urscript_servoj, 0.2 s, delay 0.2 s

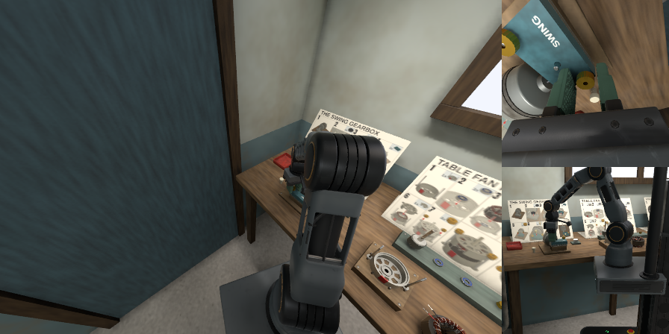R joints 27 17 114 0 49 155, 419 -183 90, 0 0 -100, 4 100 0, 29. Torso joints 396. Base. Camera 19 141 650, 70 -22 -68, -30 -95 0
servoj([0.4696, 0.2886, 1.9924, -0.0031, 0.8595, 2.7139])
rq_move(175)
set_torso([0.396])
set_base([0.000, 0.000, 0.0000])

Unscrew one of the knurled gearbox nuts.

servoj([0.4691, 0.2871, 1.9911, -0.0030, 0.8622, 2.7126])
rq_move(254)
set_base([0.000, 0.000, -0.0002])
